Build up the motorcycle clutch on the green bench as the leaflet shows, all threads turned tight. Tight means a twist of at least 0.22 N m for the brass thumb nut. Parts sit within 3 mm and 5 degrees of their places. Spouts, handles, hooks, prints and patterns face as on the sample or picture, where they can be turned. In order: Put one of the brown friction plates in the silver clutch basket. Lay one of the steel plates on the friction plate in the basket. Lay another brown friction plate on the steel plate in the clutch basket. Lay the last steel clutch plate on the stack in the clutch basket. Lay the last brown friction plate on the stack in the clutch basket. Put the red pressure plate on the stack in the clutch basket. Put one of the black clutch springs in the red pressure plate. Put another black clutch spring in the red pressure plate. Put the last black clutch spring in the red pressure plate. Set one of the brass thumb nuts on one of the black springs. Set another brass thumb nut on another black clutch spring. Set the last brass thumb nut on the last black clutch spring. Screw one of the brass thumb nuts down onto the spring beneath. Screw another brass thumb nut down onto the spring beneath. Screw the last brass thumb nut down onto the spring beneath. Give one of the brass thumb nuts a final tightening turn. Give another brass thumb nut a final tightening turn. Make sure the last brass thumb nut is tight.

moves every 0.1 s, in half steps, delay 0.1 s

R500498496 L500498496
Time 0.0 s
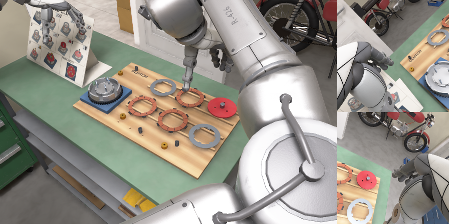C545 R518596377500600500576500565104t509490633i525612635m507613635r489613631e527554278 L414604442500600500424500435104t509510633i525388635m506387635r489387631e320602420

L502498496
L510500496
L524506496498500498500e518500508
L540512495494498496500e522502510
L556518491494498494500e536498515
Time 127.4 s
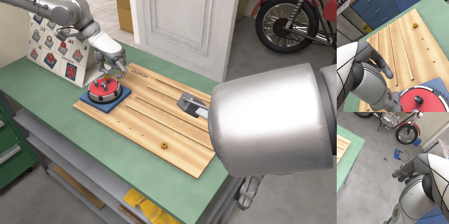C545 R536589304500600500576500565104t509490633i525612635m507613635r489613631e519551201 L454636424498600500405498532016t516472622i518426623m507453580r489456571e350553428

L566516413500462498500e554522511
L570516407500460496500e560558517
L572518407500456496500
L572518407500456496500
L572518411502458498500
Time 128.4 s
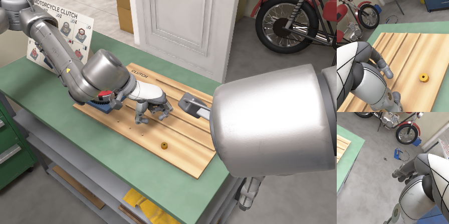C545 R537589304500600500576500565104t509490633i525612635m507613635r489613631e519550201 L488645381499600500408499461016t516472622i518426623m507453580r489456571e396576426

L531524459500478498500
L523528468500482500500
L512528482500488500500
L504526492
L498520498
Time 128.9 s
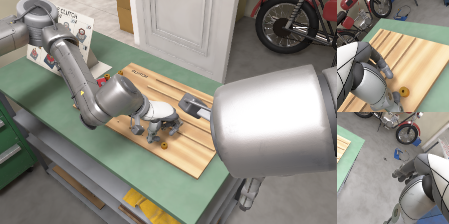C545 R537589304500600500576500565104t509490633i525612635m507613635r489613631e519550201 L494653373499600500414500449016t516472622i518426623m507453580r489456571e407585420

Le500502500
hold
hold
hold
hold
hold
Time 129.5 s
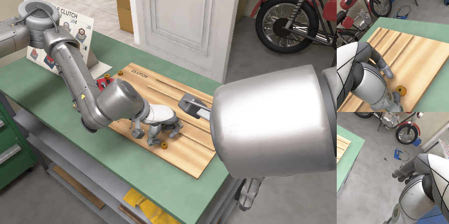C545 R537589304500600500576500565104t509490633i525612635m507613635r489613631e518550201 L494654373500600500414500449016t516472622i518426623m507453580r489456571e408585420

L496498502
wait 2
L498498502
hold
L498500500
L496510500
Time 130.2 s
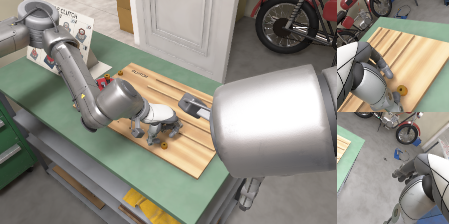C545 R537589304500600500576500565104t509490633i525612635m507613635r489613631e518550201 L494654374500600500414500449016t516472622i518426623m507453580r489456571e407585420

L496520500
L498526500500498498500
L498526500
L496522500
L496514498
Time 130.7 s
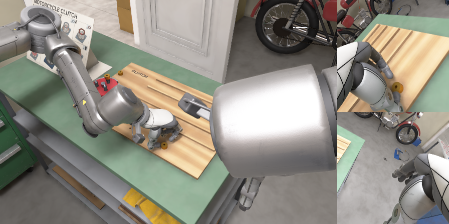C545 R537589304500600500576500565104t509490633i525612635m507613635r489613631e518550201 L494660374500600500415500448016t516472622i518426623m507453580r489456571e407590420

L498506498
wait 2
Lt500499500i500501500
Lt501496500i501504500
hold
Lt501496500i501504500
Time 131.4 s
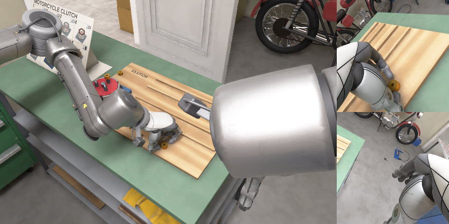C545 R537589304500600500576500565104t509490633i525612635m507613635r489613631e518550201 L494661373500600500415500448013t516470622i518428623m507453580r489456571e407591420

Lt501496500i500504500
Lt501496500i500504500
Lt501496500i500504500
Lt500496500i500504500
Lt500499500i500501500
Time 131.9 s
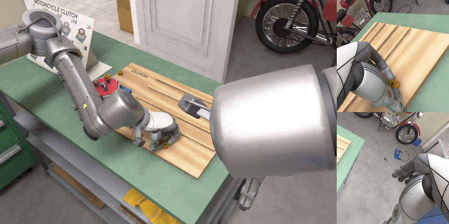C545 R537589304500600500576500565104t509490633i525612635m507613635r489613631e518550201 L494661373500600500415500448006t517465622i518432624m507453580r489456571e407591420

Lt500497499i501504498m500500499r500500499
Lt500494498i501507497m500500496r500500497
Lt500493498
Lt500493498i501507498m500500496r500500497
Lt500493498m500500497r500500497
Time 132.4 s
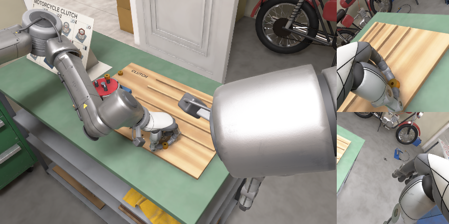C545 R537589304500600500576500565104t509490633i525612635m507613635r489613631e518550201 L494661373500600500415500448005t517464622i518433623m507453576r489456568e407591420

Lt500493498m500500497r500500497
Lt500493498m500500497r500500497
hold
L498496500t500493498i501507497m500500497r500499497
L498486500
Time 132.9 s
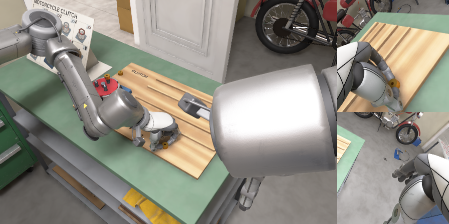C545 R537589304500600500576500565104t509490633i525612635m507613635r489613631e518550201 L494661373500600500415500448004t517464622i518433623m507453572r489456564e407591420

L496472502t500493498m500500497r500499497e500474504
L488456510
L478444520500502500500t500493498m500499498r500499498
L459446539
L439454559500502500500
